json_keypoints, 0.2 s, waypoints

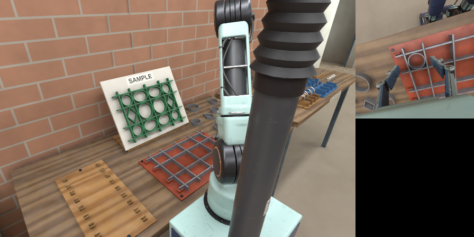R 292 -327 59, 1 0 -100, 0 100 0, 98. Base. Camera -186 391 650, 66 -59 -48, -67 -75 0
{"arm": {"points": [290.9, -327.1, 179.0, 291.6, -386.3, 59.1, 291.8, -268.5, 58.8]}, "base": [0.0, 0.0, 0.000]}

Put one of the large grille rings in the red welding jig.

{"arm": {"points": [296.4, -364.6, 196.1, 297.6, -427.5, 76.3, 297.1, -302.5, 75.8]}, "base": [-0.3, -0.6, -0.001]}
